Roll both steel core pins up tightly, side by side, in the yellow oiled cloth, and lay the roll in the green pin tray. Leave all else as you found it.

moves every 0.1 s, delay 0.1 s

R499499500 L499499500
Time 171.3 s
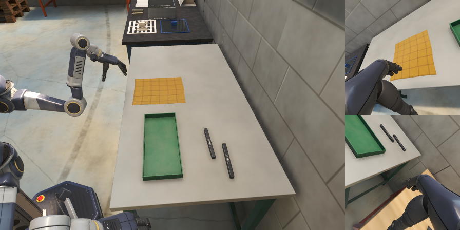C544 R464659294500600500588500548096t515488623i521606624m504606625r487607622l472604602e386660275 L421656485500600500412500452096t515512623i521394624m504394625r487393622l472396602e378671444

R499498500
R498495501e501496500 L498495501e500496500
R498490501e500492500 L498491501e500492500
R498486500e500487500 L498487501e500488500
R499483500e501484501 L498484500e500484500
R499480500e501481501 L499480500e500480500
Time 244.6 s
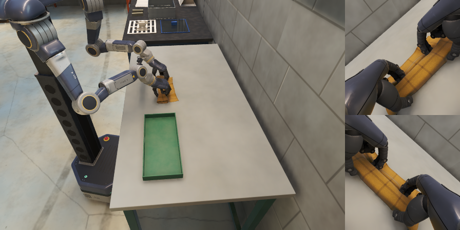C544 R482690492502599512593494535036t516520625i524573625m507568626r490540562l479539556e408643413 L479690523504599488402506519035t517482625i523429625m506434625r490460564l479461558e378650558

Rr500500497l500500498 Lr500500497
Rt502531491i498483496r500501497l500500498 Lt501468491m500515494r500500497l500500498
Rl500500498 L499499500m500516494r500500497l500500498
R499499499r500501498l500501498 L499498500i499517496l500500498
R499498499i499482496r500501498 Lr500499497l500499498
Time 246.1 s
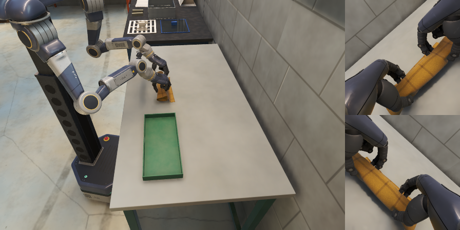C544 R482682491502599512593494535035t518519625i524572626m507567626r490543556l478542551e410641412 L479682523504599488402506519034t518482625i524430626m505436626r490458556l478458551e379651557

R498498500
hold
Rm499484493
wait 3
R495490492 L495489492
R491480483 L491480483
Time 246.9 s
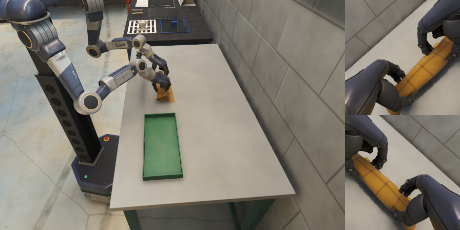C544 R482682491502599512593494535035t518519625i524572626m507567626r490543556l478542551e410641412 L479682523504599488402506519034t518482625i524431626m505436626r490457556l478458551e379651556

R487474472 L486473472
R483471464e480499477 L483471464
R479476458e472499475 L480476458
R478484455e465500476 L478484455
R477491454e460499478 L477490454
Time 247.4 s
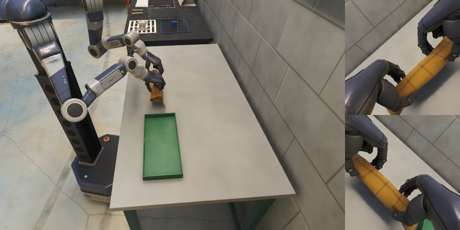C544 R474670474502599513593493535035t518519625i524572626m507567626r490543556l478542551e399642402 L471670505504599488402506519034t518482625i524431626m505436626r490457556l478458551e382651556

R477494453e459495477 L477494453
R477495453e459490476 L477496452
R477496452e460485475 L478495452
R478496452e461481475 L479495452
R480496452e463478477 L480496452
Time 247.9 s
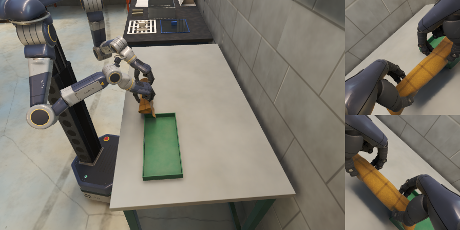C544 R462667448503599513593493535035t518519625i524572626m507567626r490543556l478542551e375638391 L459667479504599488402506519034t518482625i524431626m505436626r490457556l478458551e390653549

R482496452e466476479 L483496451500502500500
R484497451e469475482 L485497451
R487498451500500501500e473476486 L487497451
R490498450 L490497450
R492498450 L493498450
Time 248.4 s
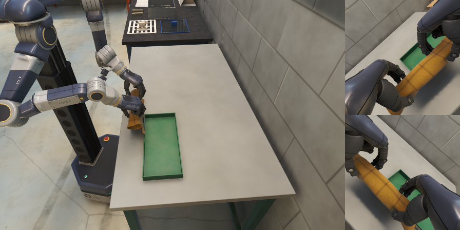C544 R453666420502599513594494535035t518519625i524572626m507566626r490543556l478542551e356626381 L451666452504599489402506520034t518482625i524431626m505436626r490457556l478458551e397654530

R494498450 L494499450
R496498451 L496499450
R498499453 L497498452
R498499461 L499498461e502484467
R499498472 L499499472m500516493
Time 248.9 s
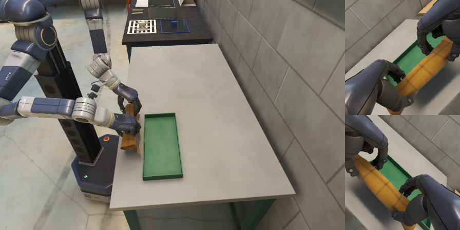C544 R451667393502599513594494535035t518519625i524572626m507566626r490543556l478542551e350619378 L449667424504599489402506520034t518482625i524431626m505436626r490457556l478458551e401647508

R499498486 L498498486
hold
L499498502
hold
hold
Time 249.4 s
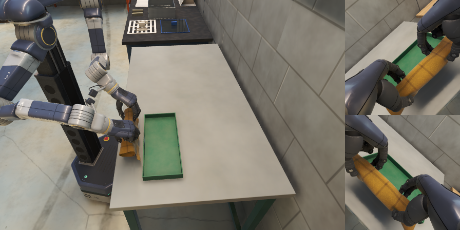C544 R451667387502599513594494535035t518519625i524572626m507566626r490543556l478542551e350618377 L449667418504599489402506520034t518482625i524431626m505437626r490457556l478458551e401644502

hold
hold
R499498503
hold
hold
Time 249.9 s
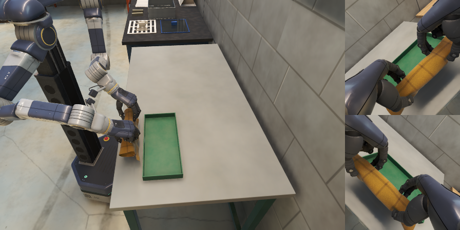C544 R451667387502599513594494535035t518519625i524571626m507566626r490543556l478542551e350618378 L449667418504599489402506520034t518482625i524431626m505437626r490457556l478458551e401644502

hold
hold
R500511502e502503501 L501511501
R504524503499500500500e506508503 L505524502499501501500
R513529505499500502500t500534489e519509499 L514529504499501502500
R524527505499500505500e533505493 L524526504499501504500
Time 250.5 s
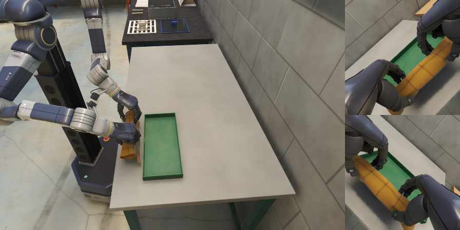C544 R452672387502599512594494534035t518519625i524571626m507566626r490543556l478542551e351620378 L450673418503599489402506520034t518482625i523431626m505437626r490457556l478458551e401645504

R530518505499500509500e546497486 L530518504499501509500i498517495
R532509504499499513500e554488483 L533508503499501513500
R531504504498499515500e559483486 L531504503499500515500
R530505504498500515500e559484493 L528505504498500515500
R529508504499500507500e545495502 L527508504499500506500
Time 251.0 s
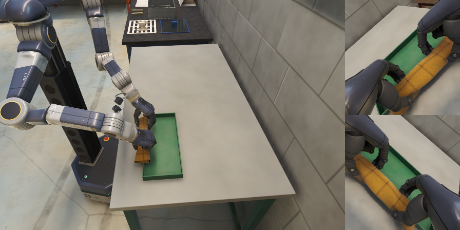C544 R467682388483598511593512534035t518519625i524572626m507566626r490543556l478542551e376617372 L465682420485598488403487520034t518482625i523431626m505437626r490457556l478458551e409642500

R527511504500500496500e526506507 L527511504500500496500
R522511504500499488500 L522511503500500488500
R518507503500499484500i498482495 L517507502500501483500
R513504502501500485500 L512504502501501484500
R510502502501500488500 L510501502501500488500
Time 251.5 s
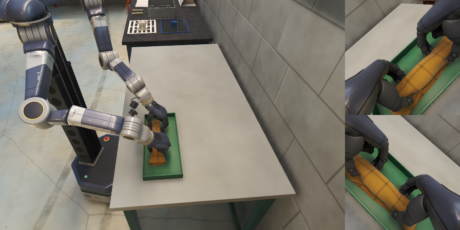C544 R481688390490599511594505534035t518519625i524572626m507566626r490543556l478542551e386621375 L479688421492599488402495520034t518482625i523431626m505437626r490457556l478458551e413640500

R506501502500500493500 L506500502500500493500
hold
Rt500534490
hold
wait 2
Rt500533490i498484496m499486494 Lt500467491i499516496m501515494
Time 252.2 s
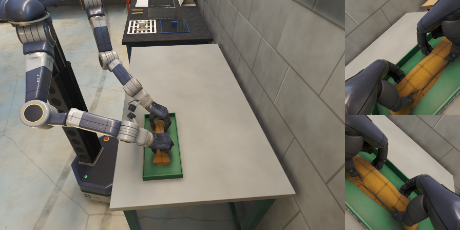C544 R485689390502599512594494534035t518519625i524571626m507566626r490543556l478542551e385625378 L483689421504599488402506520034t518482625i523431626m505437626r490457556l478458551e413641501

R499500501t499521495i499492498m499495497r500499502l500499501 Lt498479495i500507498m501504497r500501502l500501501
R499499501t497502499i500505499m499510499r500498506l501498505 Lt497497499i500493500m501488500r500502506l501502505
Rt497491500i500512500m500517500r500498509 L500499501t496508500i500486500m500480500r500504507l501502506
R499498501t497488500i501512500m500517500 L500497501t496510499i500486499m500481499r500501507
R499495501t498488500r500499504l500500502 L499494501t498511500m500488499
R499486501t499496500i500503500m500503500r500500502l500500502 L498487501t500504500i500497500m500497500r500500502l500500502
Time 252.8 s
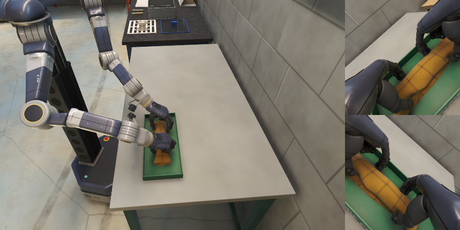C544 R485688390502599512594494534058t515511625i524584626m506584625r490540564l478540556e385625378 L483688421504599488402506521058t515489624i524416625m506416625r490460564l479461557e413641501

R499477501 L498478502r500500501
R497468498t500501500i500499500l500500502e496485489 L497468504r500500501l500500502
R495462494e495482487 L495462508t500499500i500501500m500501500
R493460486e494482488 L491461515
R491463481e493484490 L488464520
